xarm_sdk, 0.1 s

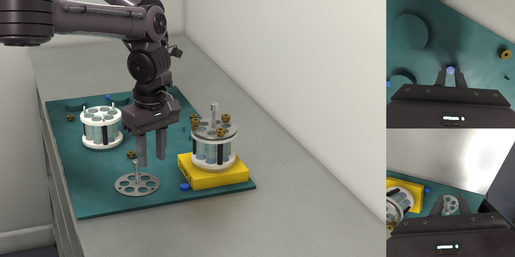R 450 -334 132, -1 0 -100, -94 -34 1, 35. L 587 139 25, 0 0 -100, 33 -95 0, 19. Base. Camera 173 -1420 748, 29 85 -44, 95 -32 0
right.set_servo_cartesian([450.2, -333.9, 131.9, 179.6, 0.2, -70.0])
right.set_gripper_position(273)
left.set_servo_cartesian([586.9, 139.2, 25.2, 180.0, 0.0, 19.0])
left.set_gripper_position(147)
base.move(0.0, 0.0, 0.0)

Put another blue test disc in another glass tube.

right.set_servo_cartesian([450.4, -334.0, 131.8, 179.6, 0.2, -70.0])
left.set_servo_cartesian([586.8, 139.4, 30.0, 179.9, 0.0, 19.1])
left.set_gripper_position(85)
base.move(0.0, 0.1, 0.0)
